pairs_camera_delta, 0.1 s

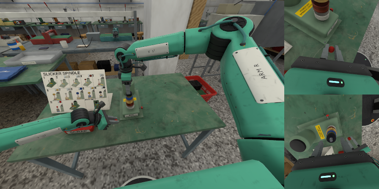R -81 -37 592, 0 73 69, 5 68 -73, 60. L -166 163 621, 59 26 76, 53 58 -61, 20. Base. Head -9 43. Camera 610, 0 -73 -68

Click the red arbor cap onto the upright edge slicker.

R: position x=+26 y=-9 z=-16 rotation rx=+0.0 ry=-1.9 rz=-2.0 | L: position x=+12 y=-46 z=-17 rotation rx=+0.0 ry=-0.5 rz=-0.5 grip=-20 | base forward=+0 left=+0 turn_left=+0.0
